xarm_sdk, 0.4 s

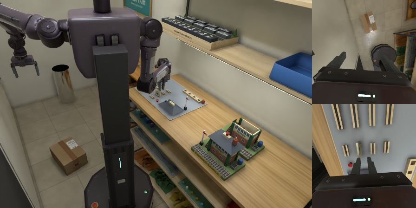R 328 -407 78, 0 0 -100, 29 -96 0, 20. L 436 462 242, 0 0 -100, 0 -100 0, 110. Base. Camera -952 98 941, 76 -28 -59, -31 -95 5
right.set_servo_cartesian([328.1, -406.6, 78.2, 179.8, 0.2, 17.0])
right.set_gripper_position(156)
left.set_servo_cartesian([436.5, 462.3, 241.9, 179.9, 0.1, 0.0])
left.set_gripper_position(850)
base.move(0.0, 0.0, 0.0)

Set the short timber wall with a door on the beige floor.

right.set_servo_cartesian([342.1, -385.9, 76.8, 179.9, -0.2, 16.8])
left.set_servo_cartesian([436.1, 462.2, 242.1, 179.9, 0.0, 0.0])
base.move(-0.1, -0.1, 0.0)
